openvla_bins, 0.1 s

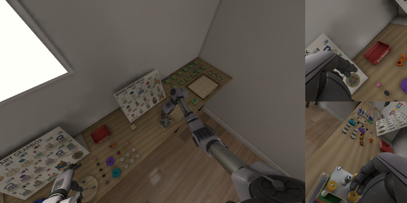R 115 105 883, -1 53 85, -86 43 -28, 20, tips 15 29 124, 22 64 125, 5 64 125, -11 40 66, -27 37 60. L -380 394 568, 0 53 85, 47 75 -47, 96, tips 15 12 123, 26 -105 124, 5 -106 125, -16 -106 122, -40 -102 103. Base. Head -28 58. Camera 910, 0 -53 -85

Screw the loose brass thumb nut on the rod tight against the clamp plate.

128 128 128 128 128 128 31 128 129 127 128 128 128 128 127 127 128 128 128 128 128 128 128 128 128 128 128 128 255 128 128 128 128 128 128 128 128 128 128 128 128 128 128 128 128 128 128 128 128
